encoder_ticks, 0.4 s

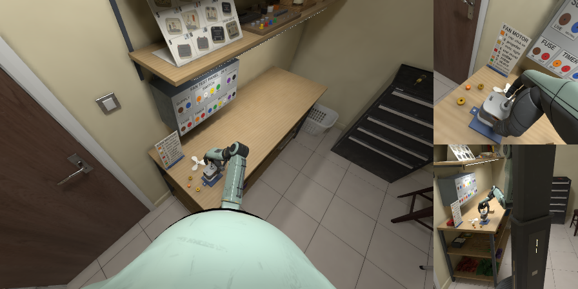R joints 7 14 88 36 -87 -53, 586 76 123, -11 10 -99, 61 79 1, 43, tips 19 13 149, 19 99 150, 8 53 79, -13 50 71. Torso joints 783. Base. Head 5 52. Camera 105 6 956, 61 5 -79, 9 -100 0
2126,2205,3050,2458,1053,1440,43,19,13,149,19,99,150,8,53,79,-13,50,71,783,0,0,2048,2104,2640

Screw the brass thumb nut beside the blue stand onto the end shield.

2126,2221,3137,2459,970,1500,45,19,12,149,19,100,150,8,53,89,-13,49,79,783,0,0,2048,2106,2640
